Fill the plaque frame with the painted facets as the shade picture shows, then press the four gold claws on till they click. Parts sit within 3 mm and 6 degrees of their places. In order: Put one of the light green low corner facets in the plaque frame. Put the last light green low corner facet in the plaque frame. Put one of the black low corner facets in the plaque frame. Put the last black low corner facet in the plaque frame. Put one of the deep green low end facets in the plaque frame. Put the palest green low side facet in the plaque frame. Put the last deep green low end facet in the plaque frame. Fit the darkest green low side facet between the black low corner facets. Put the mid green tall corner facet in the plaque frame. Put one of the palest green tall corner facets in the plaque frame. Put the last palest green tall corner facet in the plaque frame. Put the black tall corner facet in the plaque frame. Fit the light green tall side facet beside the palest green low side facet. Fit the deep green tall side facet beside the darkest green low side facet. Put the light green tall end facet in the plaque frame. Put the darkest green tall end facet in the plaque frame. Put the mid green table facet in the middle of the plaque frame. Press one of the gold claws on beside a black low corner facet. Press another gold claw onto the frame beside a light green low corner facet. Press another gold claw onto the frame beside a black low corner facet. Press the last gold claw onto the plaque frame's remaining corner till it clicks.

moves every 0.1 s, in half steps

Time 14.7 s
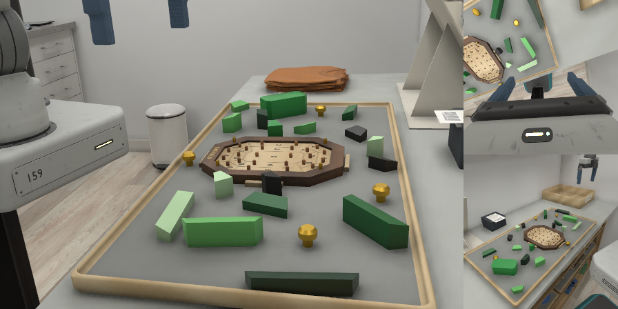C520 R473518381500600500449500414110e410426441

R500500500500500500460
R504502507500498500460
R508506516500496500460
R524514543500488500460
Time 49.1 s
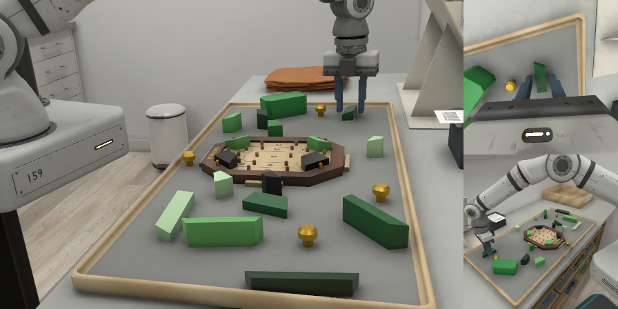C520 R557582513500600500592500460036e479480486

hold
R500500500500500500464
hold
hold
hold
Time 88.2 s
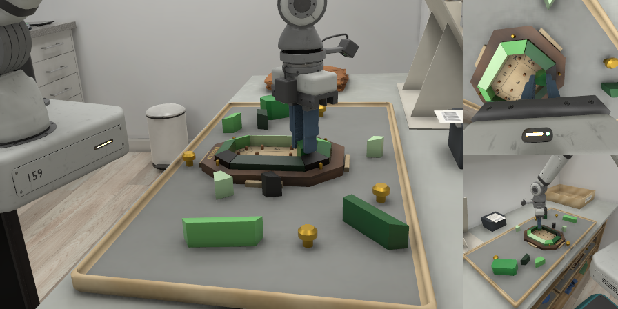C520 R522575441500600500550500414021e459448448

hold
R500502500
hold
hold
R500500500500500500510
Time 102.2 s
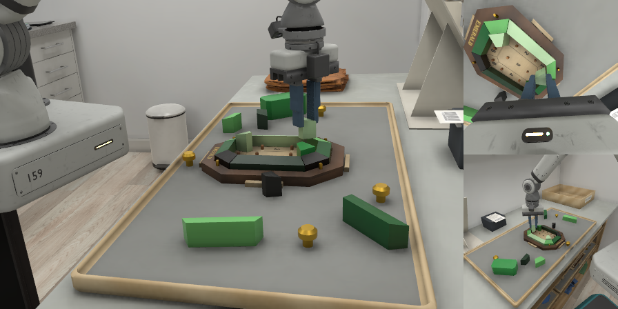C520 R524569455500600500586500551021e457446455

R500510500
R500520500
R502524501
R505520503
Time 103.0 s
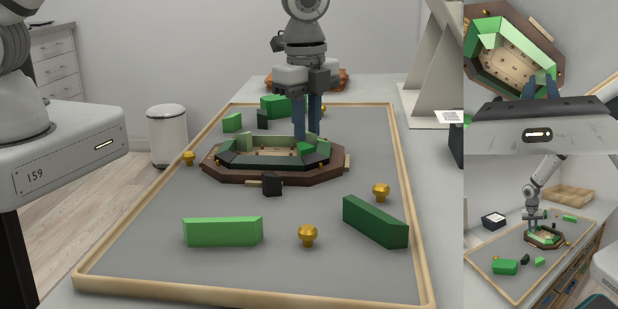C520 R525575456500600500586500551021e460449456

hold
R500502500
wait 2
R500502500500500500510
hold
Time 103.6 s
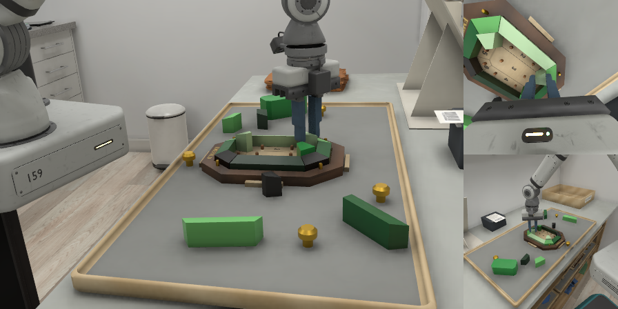C520 R525575456500600500586500551022e461449456

hold
hold
hold
hold
R500484500500500500505
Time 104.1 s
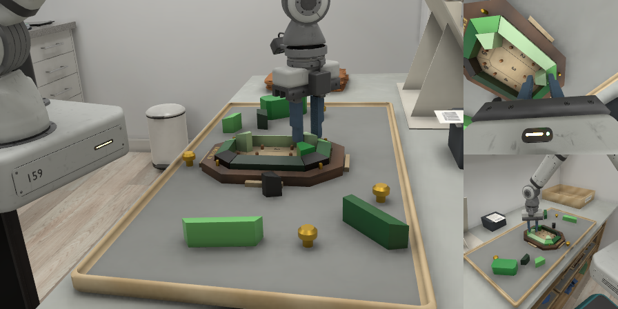C520 R525576456500600500586500551035e461449456

R499468498
R493462489500502500500
R485468475
R467482445500506500500
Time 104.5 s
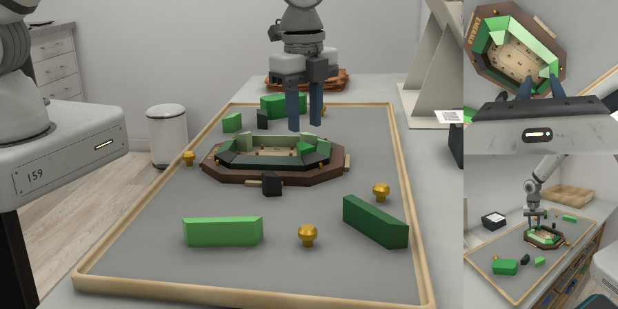C520 R523569452500600500586500550036e457446455

R452490413500508500500
R439502394500510500500
R438508388500508500500
R440514398500508500500
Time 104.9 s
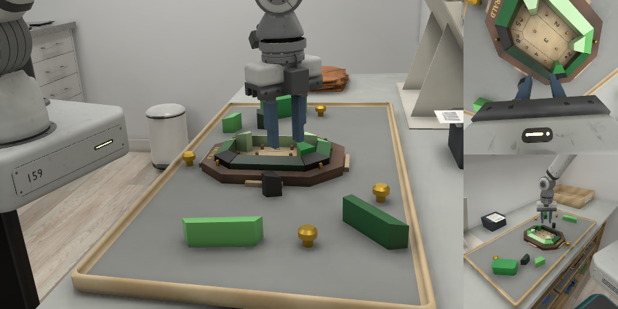C520 R512570431500600501589500545036e451442445

R448516410500508500500
R463514439
R480512464498502501500
hold
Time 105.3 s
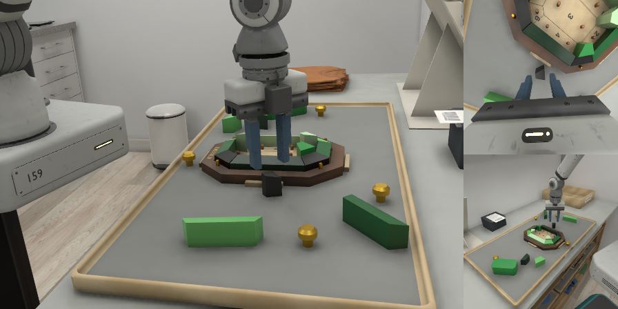C520 R506572421501600501591499542036e449442438

R497504497
hold
hold
hold
R500512500
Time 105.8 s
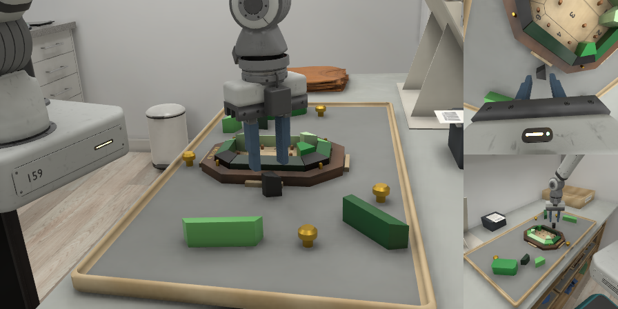C520 R505573420500600500591500542036e449442438

R501526502
R501532502
R500526500
R500514500
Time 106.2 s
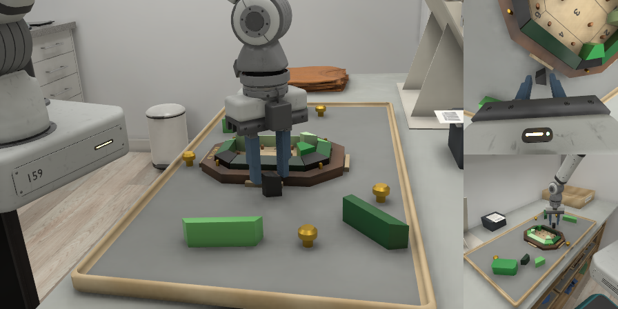C520 R505578420500600500591500542036e452445437

R500506500500502500500
R500500500
hold
hold
R500500500500500500464
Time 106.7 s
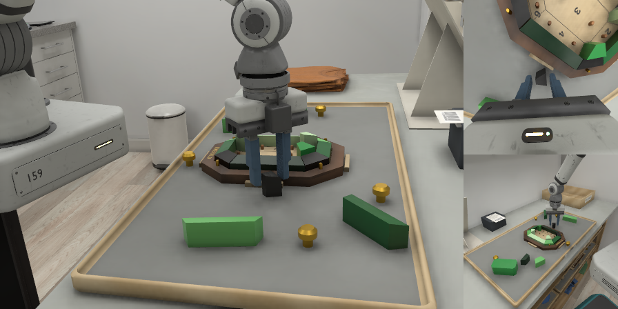C520 R505579420500600500591500541036e453445437

hold
hold
hold
hold
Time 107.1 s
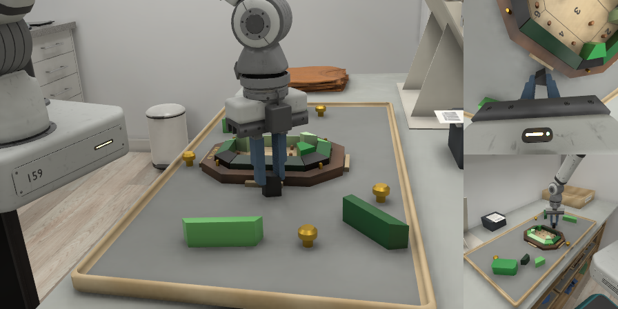C520 R506579420500600500591500541021e453445437

hold
R500488500
R500468500
R499446502500504500500
R497432505500512500500
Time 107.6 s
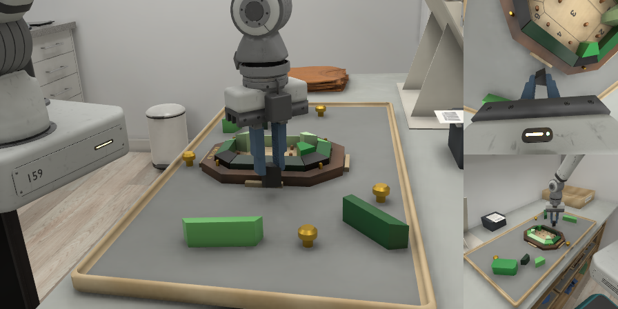C520 R505573420500600500591500540021e449442438

R497436511500534500500
R492452519500560500500
R491472527501580502500
R489488530501590502500
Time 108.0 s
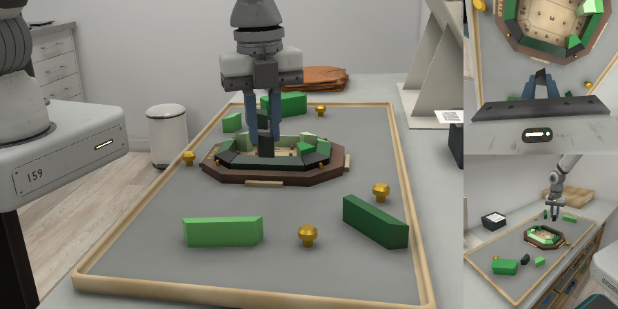C520 R504564423500600500599500513021e442437442

R490498532500594500500
R487502530500596500500
R488500532502596499500
R490498532502596499500
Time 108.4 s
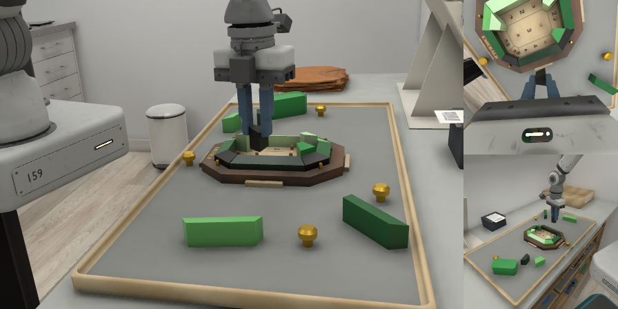C520 R502563430500600500582500443021e440436445

R489500530500596500500
R489500530500596500500
R490500532500596500500
R490498532502596499500
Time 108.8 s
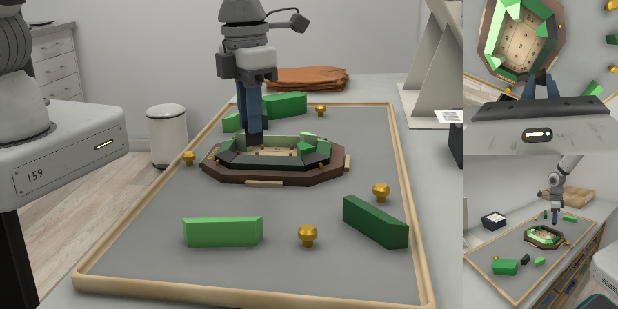C520 R500563436500600500529500404021e439435447

R490498532502596499500
R487500530502598499500
R487500530501596502500
R490500532501596502500
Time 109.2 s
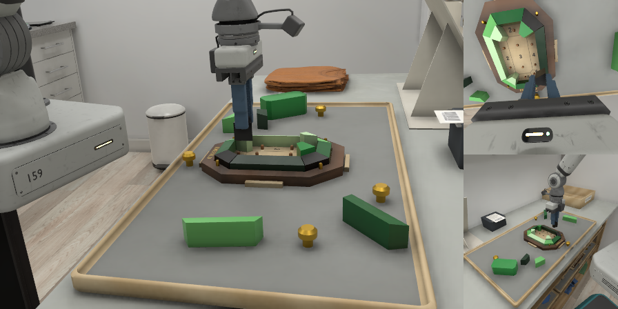C520 R497563442500600500464500407021e437433450

R489504530500592500500
R491512527500584500500
R493520520502564499500
R495526514502540499500
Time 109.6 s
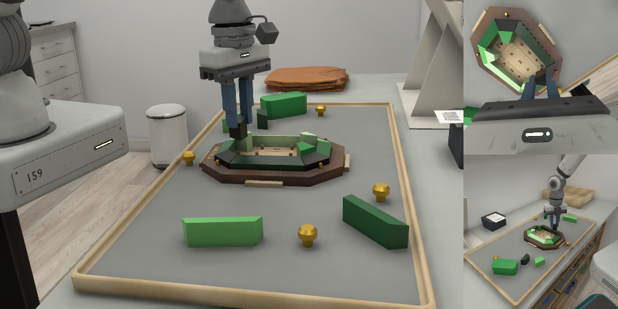C520 R495564447500600500422500437021e437434452

R497524505500520500500
R498516501500508500500
R500508500
hold
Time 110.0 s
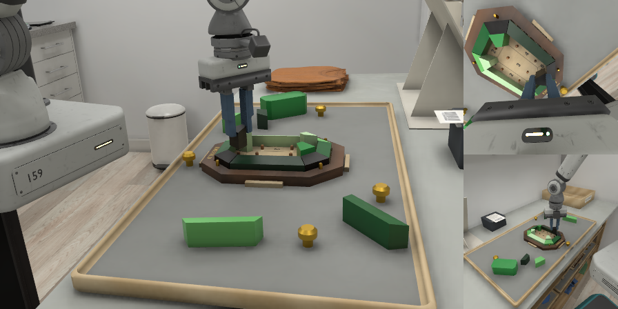C520 R495568448500600500414500449021e440435452

hold
hold
R500510500
R500522500
R498526499
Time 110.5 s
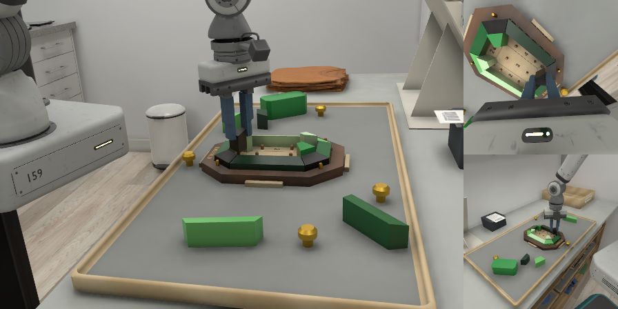C520 R495571448500600501414500448021e442436452

R495520497
R495516497
R498516499
R500514500
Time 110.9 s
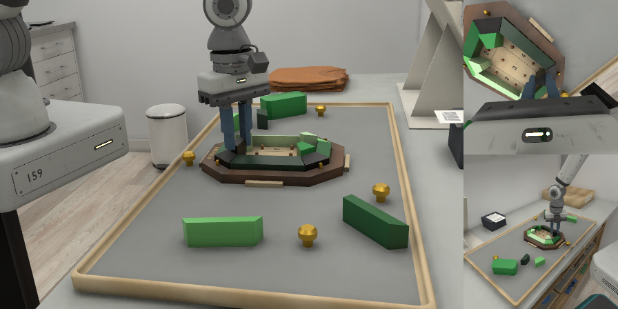C520 R494575448500600501414500448021e444437452

R500510500
hold
hold
R498502501500500500510
hold
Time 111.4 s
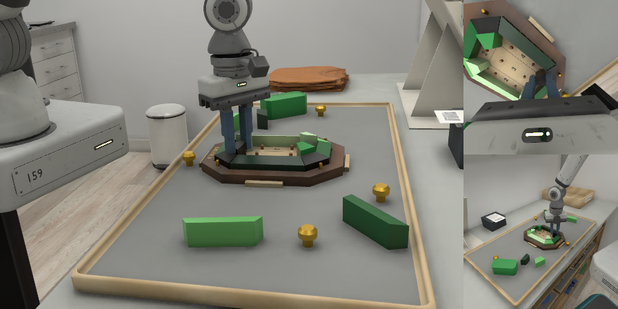C520 R494576448500600500414500448021e445438452

hold
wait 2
R500500500
hold
hold
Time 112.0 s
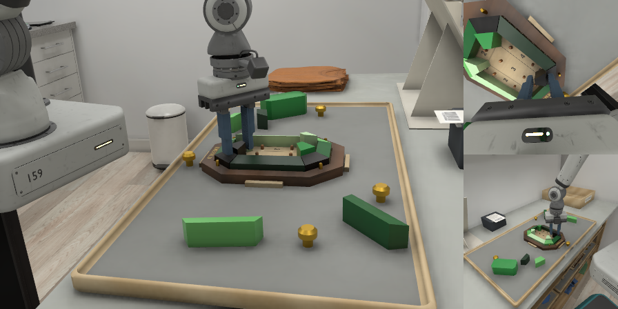C520 R494576448500600500414500448031e445438451

R500484500500500500505
R499468498
R498460486500494500500
R495468466498484501500
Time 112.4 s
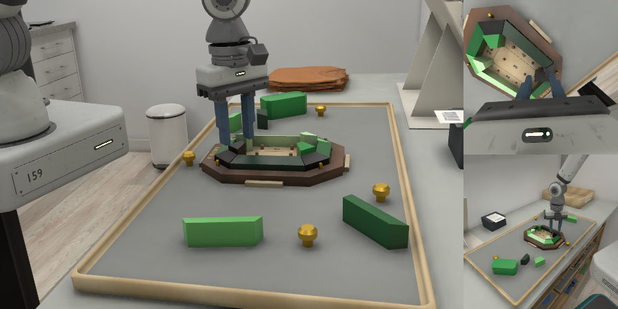C520 R494570446500600500416500446036e442436451

R491480426498468501500
R485490388500452500500
R482496362500440500500
R480500352500434500500
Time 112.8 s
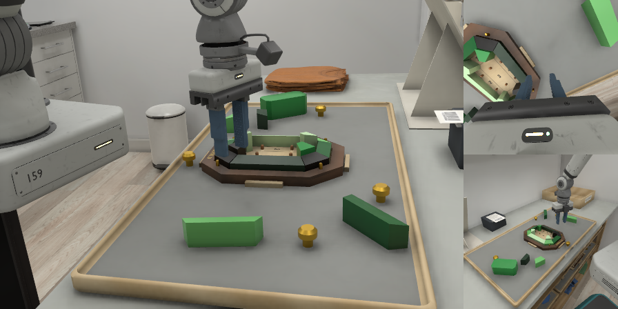C520 R492568424500600501439501421036e438435443

R480504352498432501500
R480508352498434501500
R482514362498440501500
R483518380498448501500
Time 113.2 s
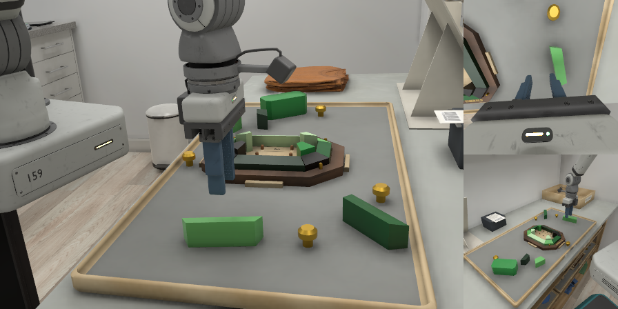C520 R488570396500600501478501403036e439439428

R489516418498462501500
R494512454498478501500
R497506482
hold
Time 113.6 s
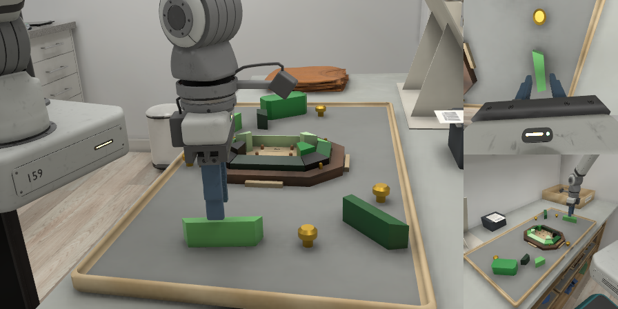C520 R487572387500600500491500400036e440442422

R500500500
hold
hold
hold
R502514501
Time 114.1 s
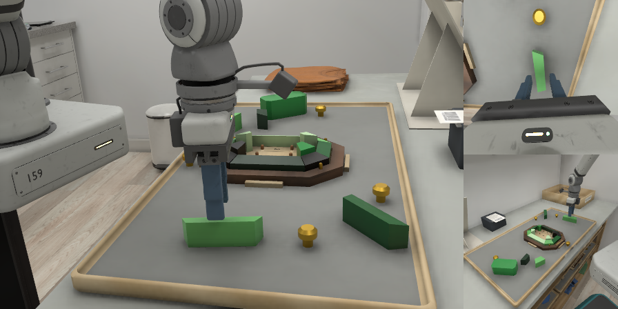C520 R487572387500600500491500400036e440442422

R505526503
R505532503500498500500
R502524501
R499514502
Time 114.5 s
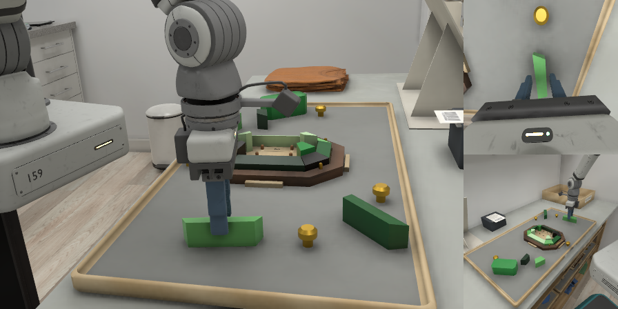C520 R488578387500600500492500400036e443444420

hold
R500500500
hold
hold
R500500500500500500464
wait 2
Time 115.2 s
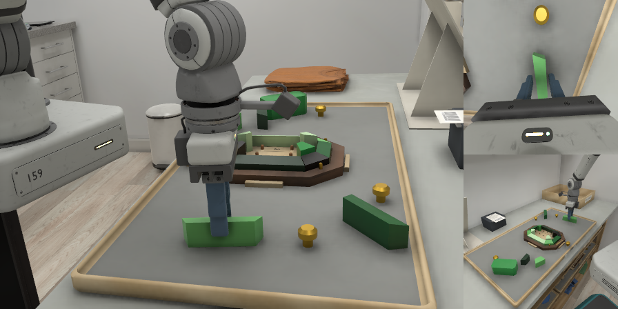C520 R488578387500600500492500400028e443445420

hold
hold
hold
R500488500
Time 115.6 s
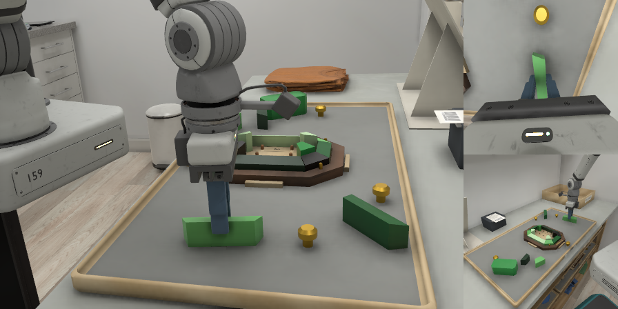C520 R488578388500600500492500400021e443445420

R500468500
R502446506
R505432517500502500500
R516434543500504500500
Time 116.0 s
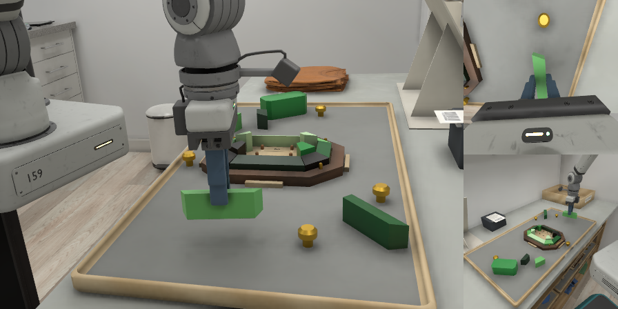C520 R489568390500600500491500400021e439440424

R527450578500506500500
R536472604500506500500
R539488618500506500500
R542496619502508499500
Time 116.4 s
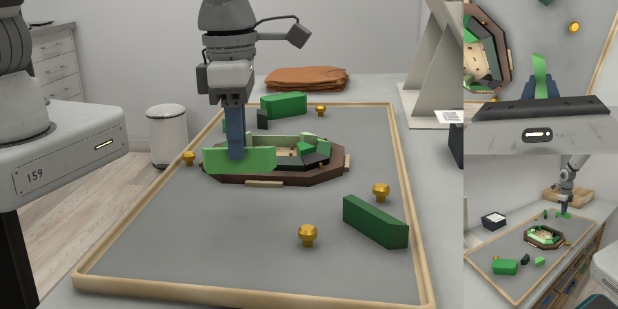C520 R494562407500600499487499401021e437436435

R542500621502508499500
R543500623502508499500
R541500624502508499500
R542500621502508499500
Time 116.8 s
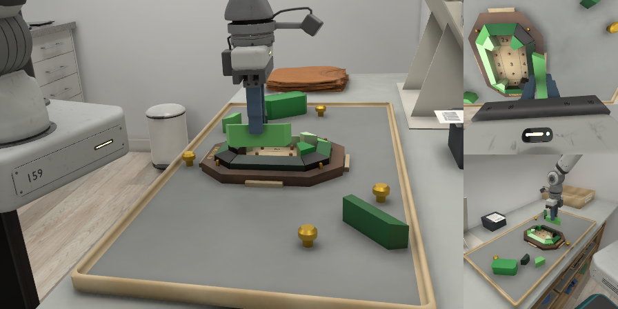C520 R503562435500600499481499402021e440435446

R542502621502508499500
R541504617502506499500
R536506606502506499500
R528508582
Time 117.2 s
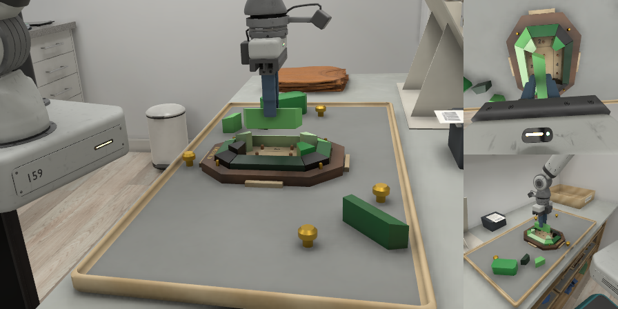C520 R510563457500600500477500403021e445437455

R518510551502504499500
R509510525
R504508507
R502504501
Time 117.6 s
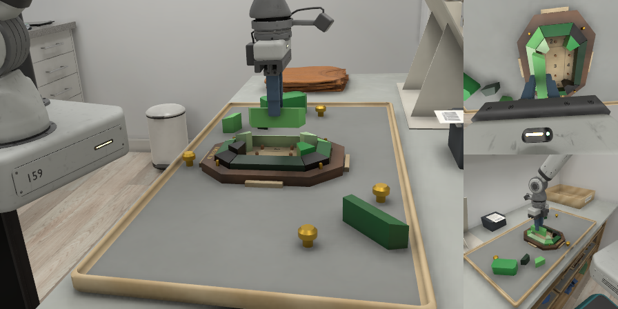C520 R512565462500600500475500403021e447439458

hold
hold
R500510500
R499520498
R498524494
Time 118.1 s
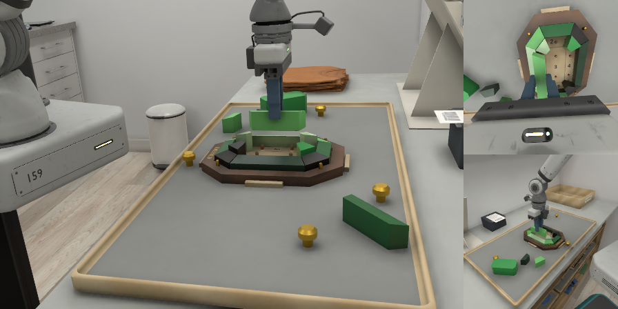C520 R512567462500600500475500403021e449440458

R498520492
R498524494
R499528498
R500526500
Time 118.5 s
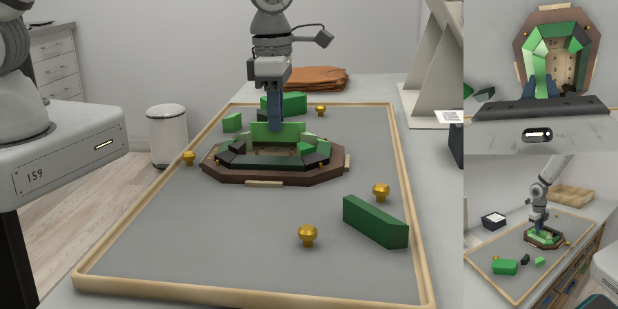C520 R512572461500600500475500403021e452442458

R500520500
R499514502
R501510502
R501506502
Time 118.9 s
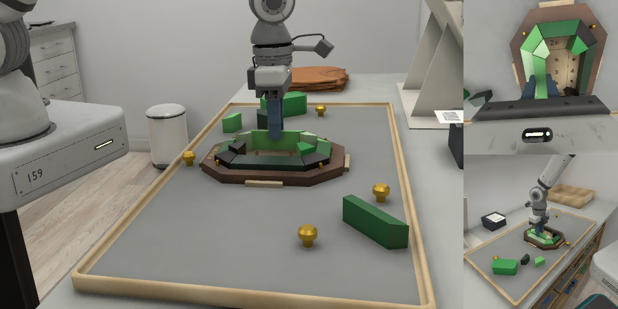C520 R512575461500600500476500403021e454444458

hold
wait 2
R500500500500500500510
hold
hold
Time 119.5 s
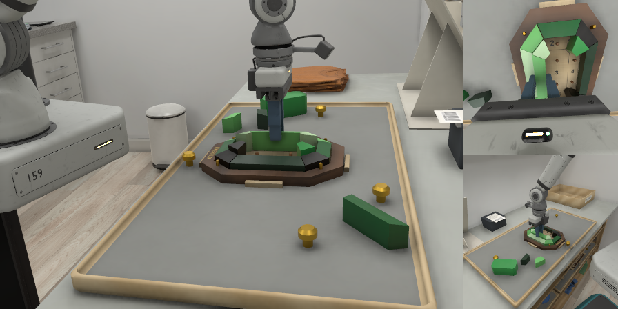C520 R512575461500600500476500403021e454444458

hold
hold
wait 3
R500484500500500500505
R499470498500498500500
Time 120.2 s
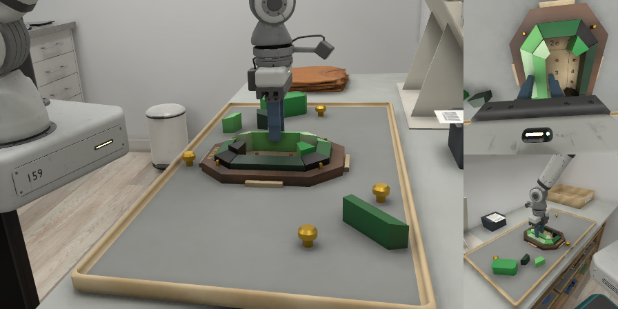C520 R512575461500600500476500403031e454443458

R502462491500492500500
R507468478500480500500
R515480448500456500500
R523490422500432500500
